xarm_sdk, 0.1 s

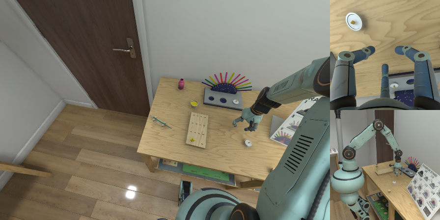R 463 -136 75, 0 0 -100, 69 73 0, 50, tips 0 -33 147, 29 17 146, -28 17 147. Base. Head 12 57. Camera 35 227 755, 53 11 -84, 21 -98 0
arm.set_servo_cartesian([463.3, -135.5, 74.8, -179.9, 0.2, 136.8])
arm.set_gripper_position(301)
arm.move_thumb(0.0, -33.3, 146.7)
arm.move_index(28.7, 16.8, 146.4)
arm.move_middle(-28.4, 16.8, 146.7)
base.move(0.0, 0.0, 0.0)
head.move(12.1, 57.0)

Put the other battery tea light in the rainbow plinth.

arm.set_servo_cartesian([464.4, -136.7, 74.0, -179.9, 0.1, 136.8])
arm.set_gripper_position(302)
arm.move_thumb(0.0, -33.6, 146.7)
arm.move_index(28.8, 16.9, 146.4)
arm.move_middle(-28.4, 16.9, 146.6)
base.move(-16.0, 14.6, 0.0)
head.move(12.0, 56.9)
